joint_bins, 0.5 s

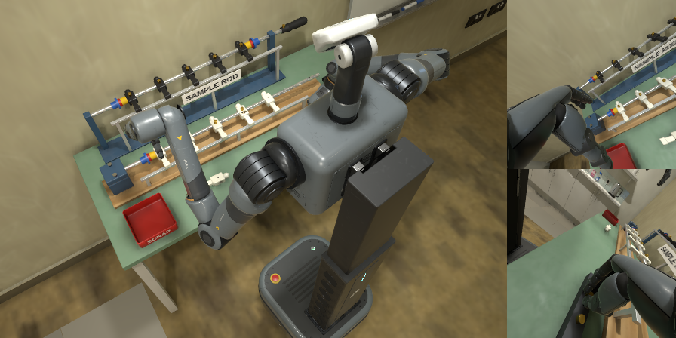R joints 5 67 -37 99 101 -51 -80, 399 -313 45, 0 1 -100, 11 99 1, 5, tips 16 33 124, 24 53 124, 6 57 125, -14 43 56. L joints 8 20 13 137 24 -109 8, 469 336 372, 0 0 -100, -100 0 0, 96, tips 17 13 122, 29 -106 123, 6 -107 125, -18 -107 121. Torso joints 834. Base. Camera -332 512 1390, 44 -30 -85, -61 -79 -4

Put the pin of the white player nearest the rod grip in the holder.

129 135 131 139 128 126 139 81 129 117 128 129 141 129 128 140 128 128 127 132 128 128 128 128 128 128 128 255 128 128 128 128 128 128 128 128 128 128 128 128 128 128 128 128
